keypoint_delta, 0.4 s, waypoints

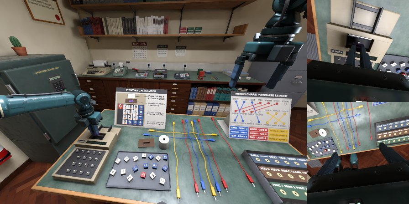R 325 121 321, 0 100 0, 100 0 -7, 110. L -318 419 396, 0 100 0, 99 0 -11, 13. Base. Camera 1318, 0 51 86, 100 0 0

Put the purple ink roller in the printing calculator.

R500500500 L503523499488500502513500499 B500500500
